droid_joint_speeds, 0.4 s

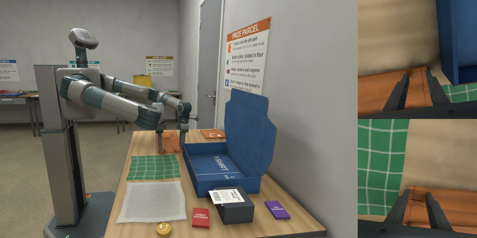R joints 74 31 -92 116 -110 87 -93, 509 -98 796, 5 0 -100, 0 100 0, 41. L joints 76 -2 -89 62 -100 87 64, 648 -98 795, -6 0 -100, 0 -100 0, 41. Torso joints 678. Base. Camera 463 -1284 1302, 13 96 -26, 99 -13 1

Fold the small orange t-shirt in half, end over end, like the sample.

[-0.06, -0.01, -0.04, -0.04, -0.09, -0.04, -0.01, 0.69, -0.05, -0.02, -0.03, -0.07, -0.03, -0.05, -0.03, 0.71, 0.001, 0.000, 0.000, 0.000]
